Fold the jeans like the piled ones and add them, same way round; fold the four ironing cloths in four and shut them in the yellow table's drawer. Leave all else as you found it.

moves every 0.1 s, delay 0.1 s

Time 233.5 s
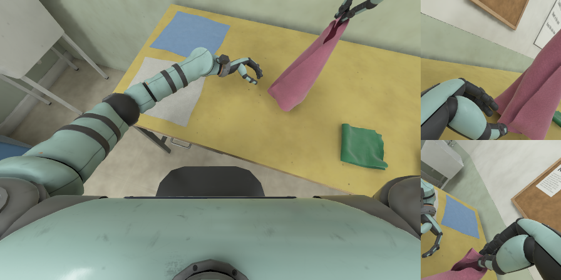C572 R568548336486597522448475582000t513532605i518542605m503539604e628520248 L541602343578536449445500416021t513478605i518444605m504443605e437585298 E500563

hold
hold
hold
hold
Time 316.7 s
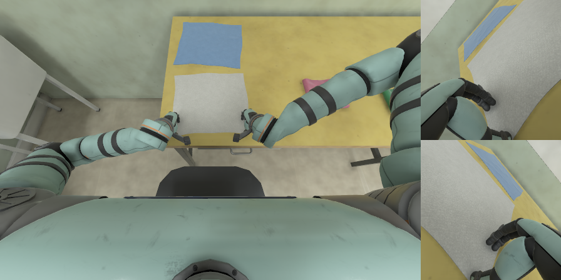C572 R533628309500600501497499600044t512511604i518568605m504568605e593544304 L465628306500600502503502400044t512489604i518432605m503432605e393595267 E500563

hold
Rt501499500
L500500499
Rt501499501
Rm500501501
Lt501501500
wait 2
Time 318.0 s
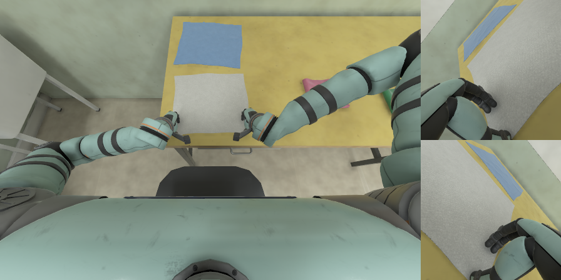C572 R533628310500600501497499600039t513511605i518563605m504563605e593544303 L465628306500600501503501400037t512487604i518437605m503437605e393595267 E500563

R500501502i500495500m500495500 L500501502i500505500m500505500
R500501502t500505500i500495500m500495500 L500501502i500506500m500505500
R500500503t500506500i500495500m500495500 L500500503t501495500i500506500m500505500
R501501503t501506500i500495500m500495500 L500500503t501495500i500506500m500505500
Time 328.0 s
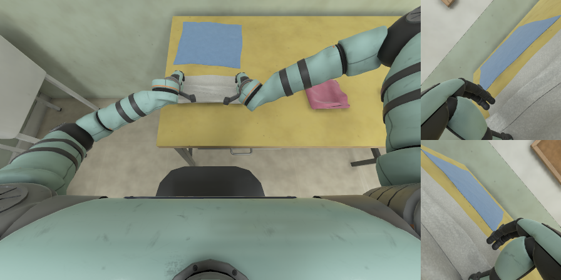C572 R528624349500596527500473596050t513508605i518571605m504571605e585541307 L468624351500596527500527404050t513492604i518429605m503429605e403592279 E500563

hold
hold
R501497497t500506500i500495500m500494500 L500498498499500500500t500494500i500505500m500506500
R501497495498500500500t500512500i500489500m500489500 L500498497498500500500t500489500i500511500m500511500
R501497494497500500500t500513500i500488500m500488500 L500498496498500500500t500488500i500512500m500512500
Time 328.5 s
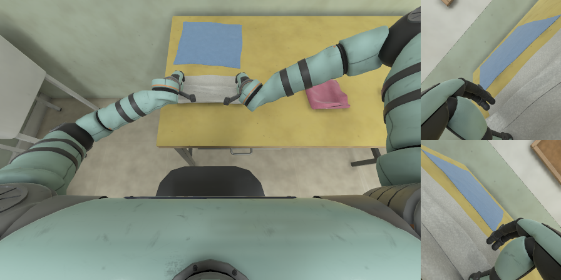C572 R528624348500596527500473596046t513510605i518569606m504568605e585541306 L468624351501597526500526403046t513490605i518431606m503432605e403592279 E500563

R502497493497500500500t500512500i500488500m500488500 L500498495497500500500t500489500i500512500m500512500
R502497492497500500500t500503500i500496500m500497500 L500498495496500500500t500490500i500506500m500505500
R501497492496500500500t500509498i499493499m500496499 L500498496496500501500t500497500i500506500m500505500
R501498492495500500500t500501500i500497500m500498500 L500498496496500501500t500496500i500504500m500504500
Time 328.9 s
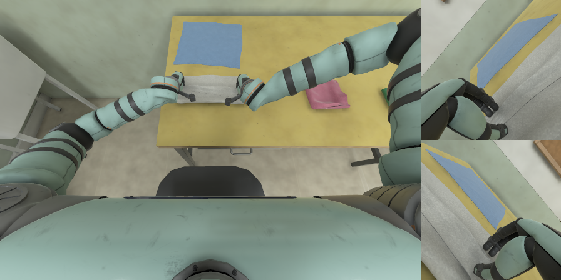C572 R528623345500598522500478598023t513522605i518557606m504557605e586539306 L468624349500598521500521402021t513477605i518444606m503444605e402592280 E500563

R501498492494500500500t500504500i500495500m500495500 L500498496495500500500t500498499i500503499m500502499
R502498492494500500500t500506498i500495498m500498499 L500499497495500500500t501487496i500509497m500505498
R502499493494500500500t502521492i499486495m500493497 L499500497495500500500t500498500i500502500m500501500
R502499494495500500500t500503500i500498500m500499500 L499499497495500500500t501490497i500507498m500504499
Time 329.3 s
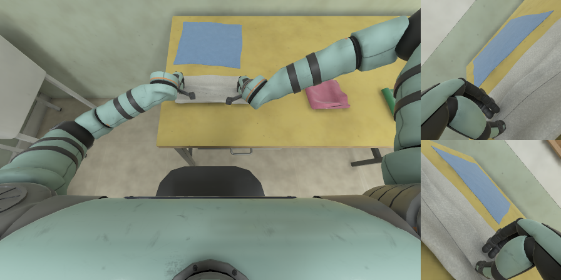C572 R529623342500599513500487599011t513528604i518551604m504553605e587537305 L468624348500599514500514401008t513470603i518451604m503448604e403591281 E500563

R501499494495500500500t501509497i500494498m500496499 L500499498495500500500t502484494i499511496m500506498
R501499494495500500500t499490504i501506503m500502502e496493501 L500499498496500500500t499504501i500497501m500499501
R501499495496500500500e496493501 L499499498497500500500
R500499497i500506502e499499500 L499499499498500500500t499510503m500496502
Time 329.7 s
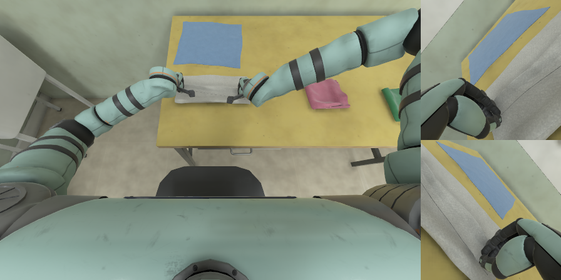C572 R530623340500600506500494600004t513533603i518548604m504551604e587534305 L467624347500600507500507400001t513466602i517453604m503451604e403591281 E500563

R500499499499500500500
hold
hold
hold
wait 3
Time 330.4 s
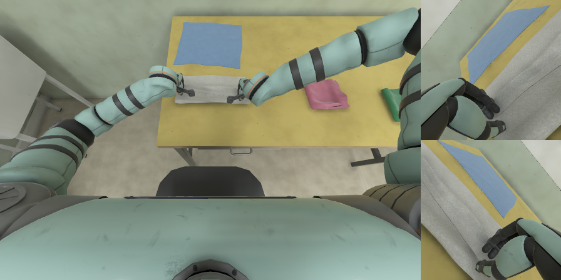C572 R530624339500600504500496600013t513527605i518552605m504552605e587534305 L467625347500600506500506400012t513473604i518448605m503448605e404590282 E500563

hold
R500501499 L500499499
R500503499 L500500499
R500503499 L500501499
R500503499 L500501499
hold
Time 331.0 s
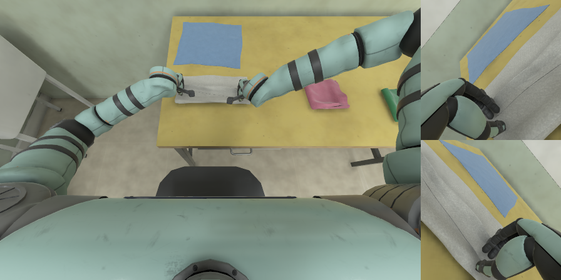C572 R530625340500600504500496600013t513527605i518552605m504552605e587535306 L467626347500600506500506400013t513473604i518448605m503448605e404591282 E500563

hold
hold
R500500499 L501500499
R500501499 L501501499
R500502499 L500502499
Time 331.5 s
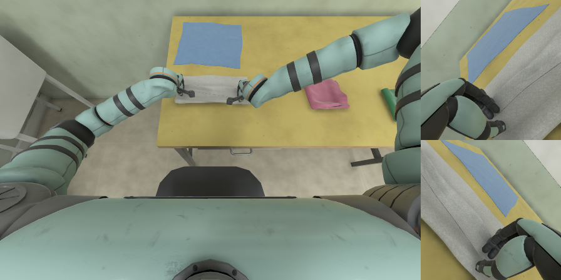C572 R529626340500600504500496600013t513527605i518552605m504552605e587536306 L467626347500600506500506400013t513473604i518448605m503448605e404591282 E500563

R500502499 L500502499
L500501499
hold
R500499500
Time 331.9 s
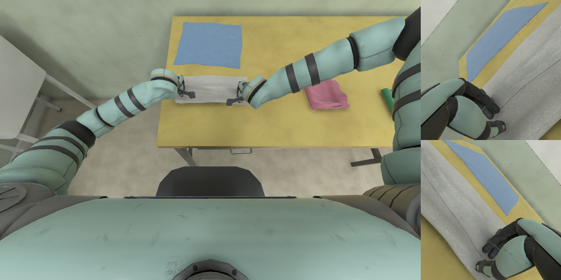C572 R529627339500600504500496600013t513527605i518552605m504552605e587537306 L467627347500600506500506400012t512473604i518448605m503448605e404591281 E500563

R500500500
R500501499 Li500499500
L500500499
hold
hold
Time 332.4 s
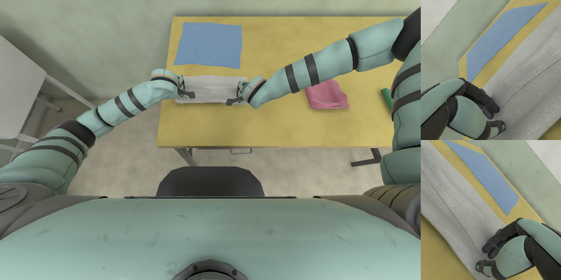C572 R529628340500600504500496600013t513527605i518552605m504552605e586537306 L467628347500600506500506400013t513473604i518448605m503448605e404591282 E500563

Rt500498499i500502500m499502500 L500500500t500504501i500496500m500497500
R500500501t500491499i500509500m499509500 L500500501t501511501i500490500m500490500
R500500502t500484499i500516500m499516500 L500499502499501500500t501519500i500482499m500482499
R500500503499500500500t501477499i500523499m500522499 L500499502t501525499i500481499m500483499
R500500502t501478498i500521498m500521498 L500500502499500500500t501524498i500489500m500489500
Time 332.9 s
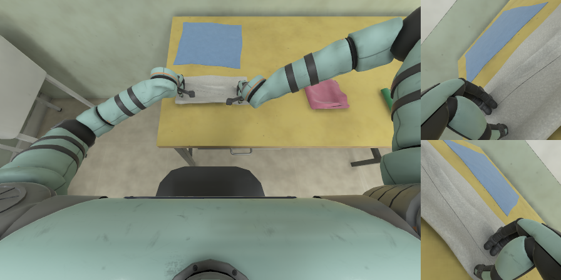C572 R529628341500600504500496600031t513518604i517562605m503561605e586537306 L467627348500600505500505400034t513482605i518436605m503436605e404591282 E500563

R500499502t501482498i501516497m500516498 L500500502t500519498i500497500m500496500
R500499502499500500500i500505499m500510499 L500499502499500500500
R500499502t500509501i500490501m500497501 L500499502t499495501i500505500m500502500
R500499502t500528500i499478501m501487501 L500499502t500476500i500512499m500506499
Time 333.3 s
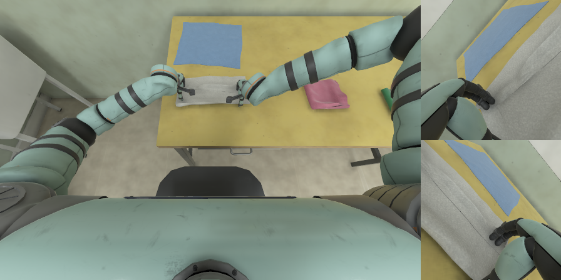C572 R529628342500600503500497600069t514498602i518579603m503580603e586537306 L467628349500600503500503400060t513503603i518430605m503429605e405590283 E500563

R500500502t502541495i499472498m501482500 L500499502499500500500t501462496i500519497m500510498
R500500502t499499501i500500501m500497501 L500500503t502463493i499519496m500510498
R500500502499500500500t499495501i500498500m500499501 L500500503t502478494m500510499
R501500502t499500500i500493499m500495500 L500498502t500495499i500505500m500508500
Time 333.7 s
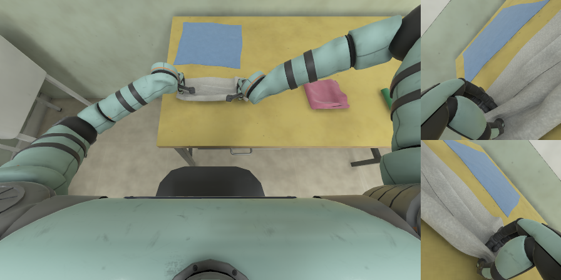C572 R529628343500600503500497600027t514523603i517559604m504566604e586537306 L467628351500600502500502400011t514467600i517449602m503439603e405590284 E500563

R501501503t501512497i500488498 L500498502t500504502i500502501m500505501
R500500502t501508498i500493499m500495500 L500500503t499507503i500501501
R500500500t500502500i500497500m500498501 Li500500501m500501501
Rt499497501m500499501 Lt499505502m500501501
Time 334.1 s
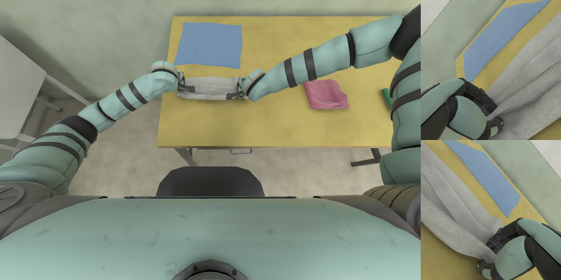C572 R529628345500600502500498600017t514527602i517553603m504561604e585537306 L467628352500600502500502400009t513470602i517450603m503446604e406590284 E500563

Rt499496502i500500501
Lt500503501i500498501
Rt500497501 Lt500503501
Rm500499501
Lt500503501
R500500499t500499500 L500499499
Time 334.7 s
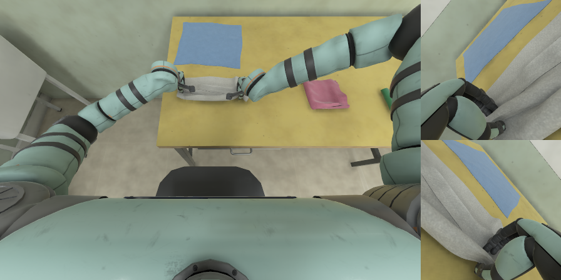C572 R530628345500600502500498600021t513522604i517552604m504560605e585537306 L467628352500600502500502400013t513474603i517450604m503446605e406590284 E500563

R500499499i501501501 L500498499t500503501
hold
R500498499 L500498499
hold
R500498498 L500497499
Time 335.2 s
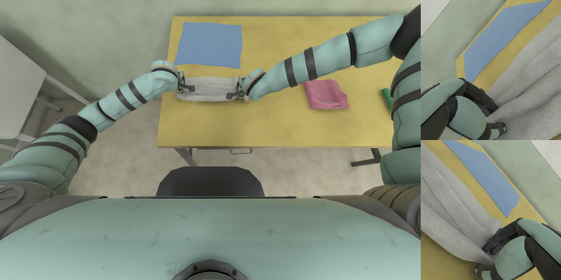C572 R530627345500600502500498600022t513521604i518553605m504559605e586536306 L467627352500600502500502400016t513476604i517449604m503446605e406590284 E500563

hold
R500497499 L500497499
hold
R500497499 L500497499
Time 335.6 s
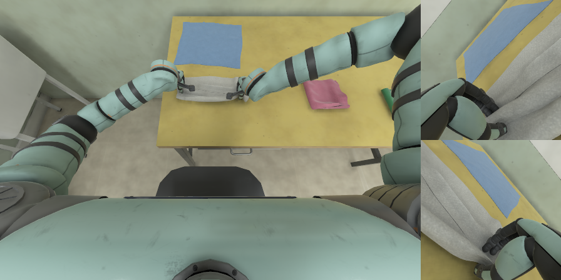C572 R530627344500600502500498600022t513521604i518553605m504559605e586536306 L467627352500600502500502400017t513477604i517449605m503446605e406589284 E500563

R500495499 L500495499
R500492499 L500492499
R500489499t500498500i500507500 L500488499
R500485499t500492500i500512500m500506500 L500485499
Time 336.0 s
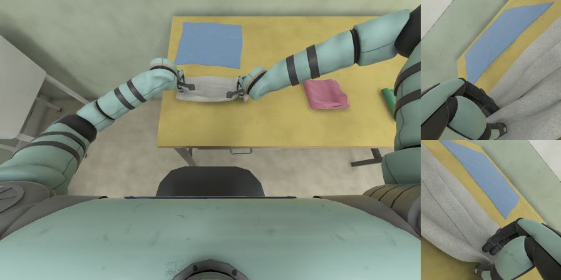C572 R529625344500600502500498600022t513521604i518553605m504559605e586535306 L467625352500600502500502400017t513477604i517449605m503446605e406589285 E500563

R500483499t500487500i500517500m500511500 L500483499
R500483499 L500482499
R500485499 L500485499t500505500i501492501m500493501
R500487499 L500488499t500510500i501486501m500488501
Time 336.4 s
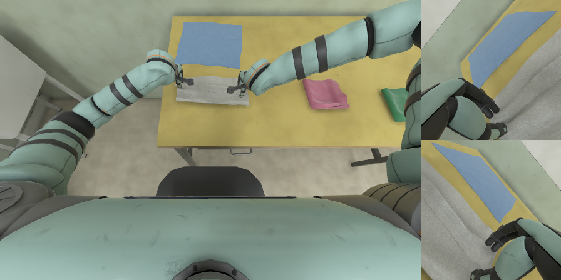C572 R529619344500600502500498600044t513511604i518568605m504568605e587530305 L467619352500600502500502400017t513477604i517449605m503446605e405587286 E500563

R500492499m500501500 L501492499t500514500i500482500m500484500
Li500487500m500488500
L500498499t500507500
hold
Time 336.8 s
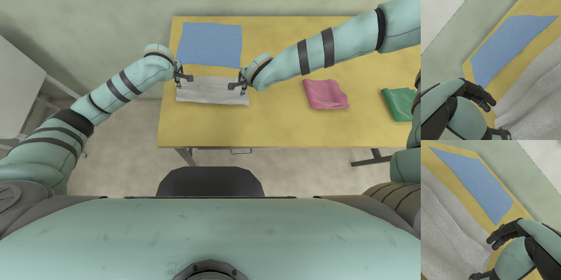C572 R529616344500600502500498600050t513508604i518571605m504570605e588528304 L467616352500600502500502400044t513489604i518432605m503432605e405586287 E500563

hold
Re503508500
Re513524497
R500499499e521538493
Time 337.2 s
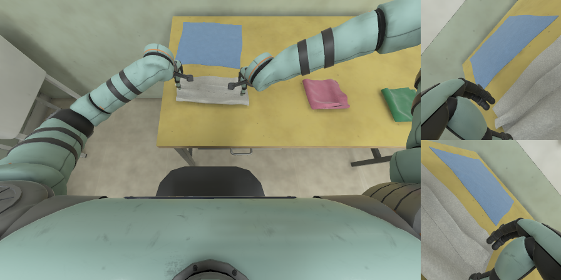C572 R529616344500600502500498600050t513508604i518571605m504570605e589529304 L467615351500600502500502400050t513492604i518429605m503429605e405586287 E500563

Re520543491
Re516544490
Re513546488
Re509547487
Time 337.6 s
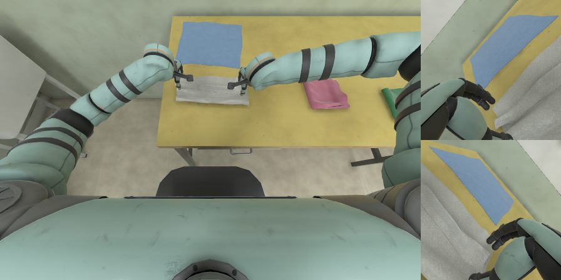C572 R529616344500600502500498600050t513508604i518571605m504570605e597546300 L467616351500600502500502400050t512492604i518429605m503429605e405586287 E500563

Re504548485
Re500549484
Re495549483
R502498499501499500500t500502500i500497500m500498500e493544482 L500499499501500500500
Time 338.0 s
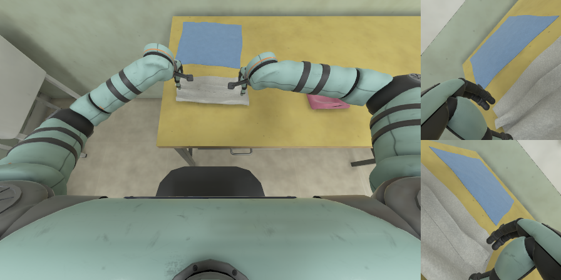C572 R529616344500600501500499600050t513508604i518571605m504570605e600567294 L467615352500600502500502400050t512492604i518429605m503429605e405586287 E500563

R507494500501496500500t500508500i499495500e502521486 L499500500503502500500
R513492499501492500500t500502500i500498500 L498503500505505500500
R517490499500489499500t500509500i500495500m500497500 L497504501507506500500
R519489500500488500500t500498500i500501500m500499500 L497503501507506499500
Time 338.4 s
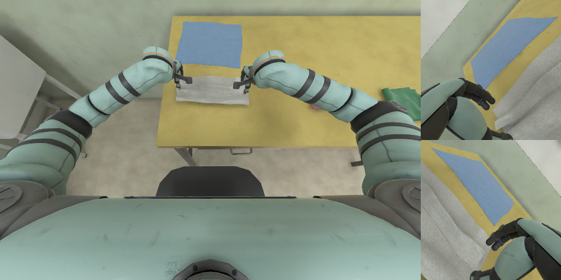C572 R533614344500600502493498600043t513512604i518567605m504569605e602577287 L467616352500600506496506400050t513492604i518429605m503429605e404586286 E500563

R521490500500487500500 L497504501507507499500
R523491501500485500500 L497505501508507499500
R524494501499484500500 L498505501508507499500
R524496500500484500500 L499505501507508499500
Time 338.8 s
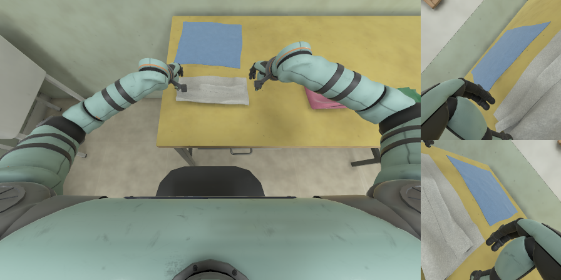C572 R542610345500600502473498596044t513511604i518568605m504568605e612570281 L466619353503598517486518403050t513492604i518429605m503429605e399587282 E500563

R525498500500484500500 L500505502507508498500
R525498500500483500500 L500506501507508498500
R523499500500483500500 L499506501506508498500
R522499501500484500500 L500505502505507498500
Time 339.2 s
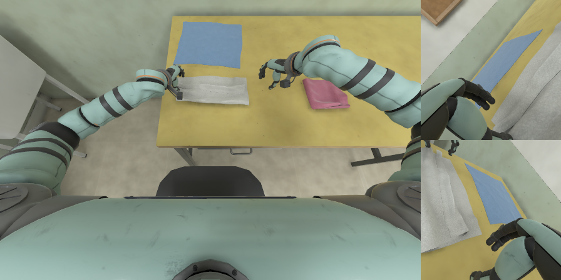C572 R553610346499600501450499586045t513511604i518568605m504568605e619564274 L466622355507596527475528407050t513492604i518429605m503429605e395588278 E500563

R521499501500484500500 L500503502504505499500
R518498501500485500500 L500502504502503499500
R516498502501486499500 L501501510
R513498502501487499500 L502500515
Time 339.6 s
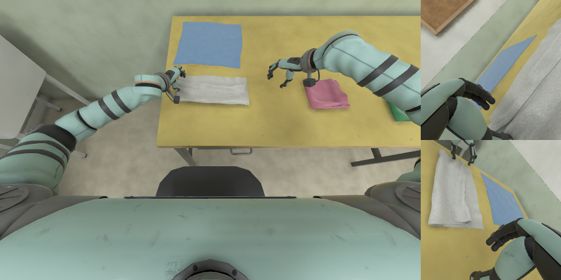C572 R562609346499600501431498572045t513511604i518568605m504568605e622560271 L466624357512594532468534412050t513492604i518429605m503429605e394588277 E500563

R510499502500489500500 L503499517
R508499501500491500500 L502499515
R504499500500495500500 L500498508
hold
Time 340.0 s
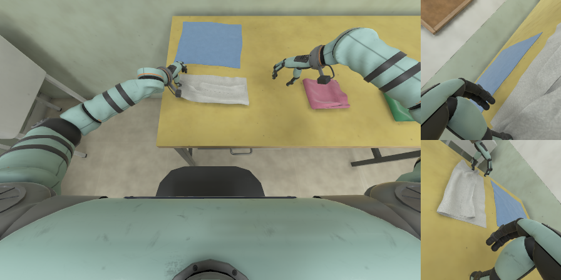C572 R567609348498600502419498559045t513511604i518568605m504568605e622561271 L467624364512594531468534411050t513492604i518429605m503429605e397586281 E500563

R499498499500500499500
hold
hold
R499498499t500501500i500499500m500499500 Lt500499500m500501500
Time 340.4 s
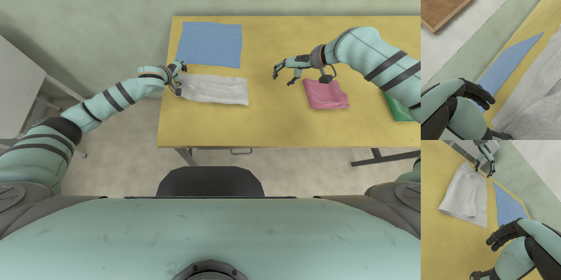C572 R568610348499600501418498558045t513511604i518568605m504568605e622561271 L467624364512594532468534412050t513492604i518429605m503429605e398586281 E500563

R495498497500504500500 L500496499t500494500i500505500m500505500e500495504
R490499496500509500500t500510499i500494499m500497499 L500493499499499501500
R486499495500512500500t500502500i500498500m500498500 L500491498498498501500i500505500m500505500
R484500494500513500500t500506500i500496500m500498500 L500490498497498501500i500502500m500501500
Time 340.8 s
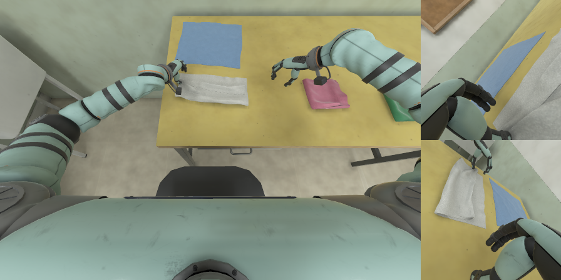C572 R565610347499600501424499565038t513515604i518565605m504566605e622560271 L467623364511595531469533411041t513487604i518433605m503433605e397585282 E500563

R483500494500513500500t501516497i500489498m500493499 L499490498497498501500t501487498i500509499m500505499
R482501493500514500500t500502500i500498500m500499500 L500491498497497501500t500497500i500503500m500502500
R481501492500515500500t500496501i500502501 L500492497496496501500t501487498i500510499m500506499
R480501492500516500500i500506501m500502501 L500493496496496501500t500505500i500497500m500499500
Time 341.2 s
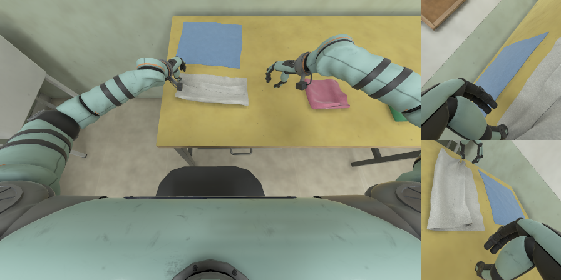C572 R557611344500600501439499580025t513523603i518559604m504562605e622560272 L467619364508596526472528408029t513480604i518439605m503437605e398583284 E500563

R480502492500516500500 L500494495496496501500m500499500
R479502492500516500500 L500495493495495501500t499508501
R478503491500516500500 L500496490494494501500
R478503491500516500500 L500497486494493501500
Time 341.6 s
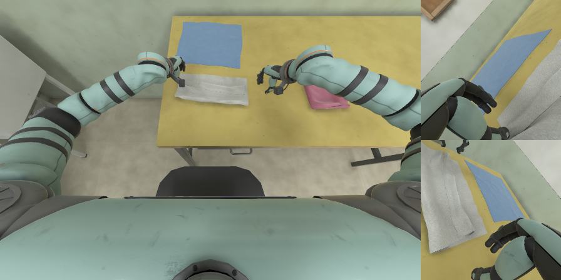C572 R548612341500600501461499592036t513515605i518564605m504564605e619565275 L467618361505598520478520404035t513484604i518437605m503437605e399582286 E500563

R479503491500516501500 L500497483494493501500
R480504491501515500500 L500497481493492501500
R480505492501514500500 L500497480493492501500
R481505492500513500500 L500498480494493501500
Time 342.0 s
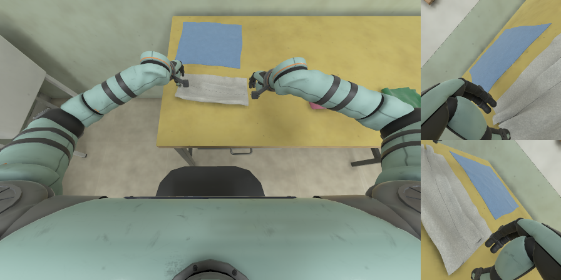C572 R539615338500600502483498599036t513515605i518564605m504564605e612572280 L467617353502599510490510401036t513485604i518436605m503437605e401583286 E500563

R483504492500512500500 L500498481494493501500
R485503493500510500500 L500498483494493501500
R491501495500505500500 L500499490
R497499498
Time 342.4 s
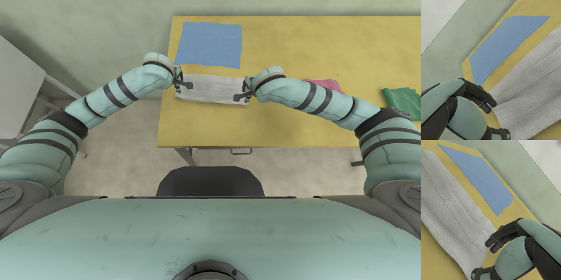C572 R533617335500600502500498600036t513515605i518564605m504564605e603579284 L467617346500600502500502400036t513485604i518436605m503437605e402585285 E500563

R500499499500500500500
hold
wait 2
R499504500500501500500 L500504497500502500500
R499510501501502500500 L500510496501505500500
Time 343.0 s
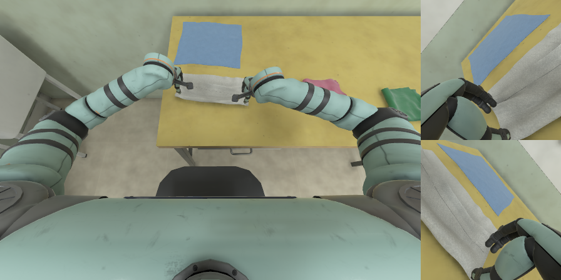C572 R532617335500600502500498600036t513515605i518564605m504564605e602579285 L467617346500600502500502400036t513485604i518436605m503437605e402585285 E500563

R500514501502503500500 L499514496501506500500
R500515501 L499515496501506500500
R499514501501502500500 L500514496502506500500
R500512501501502500500 L500511496502506500500
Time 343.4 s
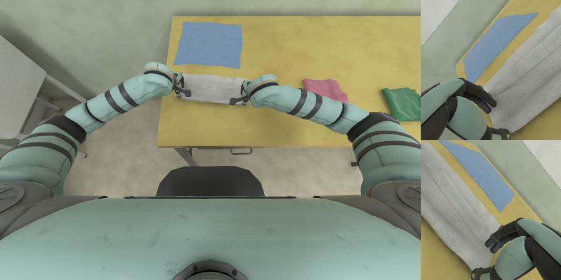C572 R532623336500600503503497600036t513515605i518564605m504564605e601583283 L467623344500600503491503400036t513485604i518436605m503437605e400587282 E500563

R500506500501501500500 L499506497
hold
hold
hold
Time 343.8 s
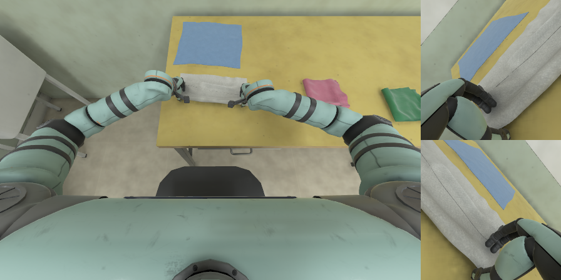C572 R532627336501600504505496600036t513515605i518564605m504564605e600585282 L467627343500600505486505401036t513485604i518436605m503437605e399588281 E500563

hold
hold
R500499499 L500499500
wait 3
R500499499 L500499499
R500501499 L500500499
R500501499 L500501499
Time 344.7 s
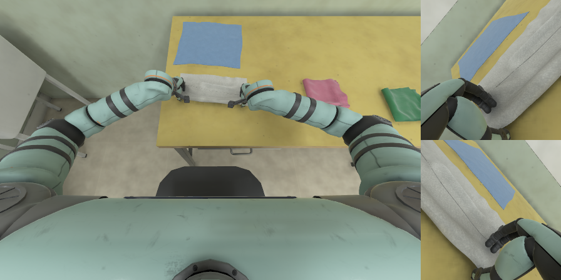C572 R532627336501600504505496600036t513515605i518564605m504564605e600585282 L467627344500600505486505401036t513485604i518436605m503437605e399588281 E500563

R500501499 L500501499
hold
hold
L501501500
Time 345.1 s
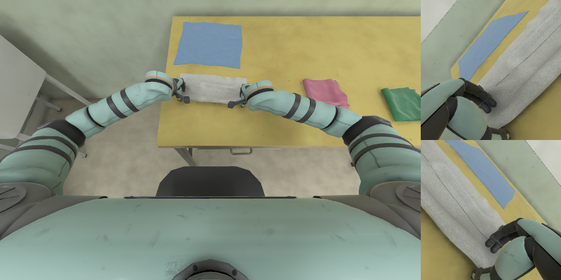C572 R532628337501600504505496600036t513515605i518564605m504564605e600585283 L467628344500600505486505401036t513485604i518436605m503436605e399588281 E500563

hold
Rm499500500 L500500499
hold
Lt501500500
Rt500499500
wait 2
R500501500t500505500i500495500m501495500 L501500500t500495500i500504500m500504500
L501500501
